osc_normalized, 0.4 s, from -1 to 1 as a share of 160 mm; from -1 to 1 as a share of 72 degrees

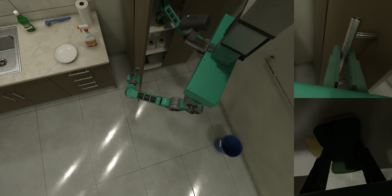R 568 -499 53, 0 -1 -100, -59 -81 0, 46. L 490 117 135, 31 -94 -16, -95 -31 0, 12. Base. Camera 198 665 1392, 6 -28 -96, -87 -49 9

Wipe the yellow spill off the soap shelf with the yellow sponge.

[0.280, 0.260, 0.003, 0.000, 0.000, 0.000, 0.16, 0.000, 0.000, 0.000, 0.000, 0.000, 0.000, 0.99, 0.000, 0.000, 0.000]
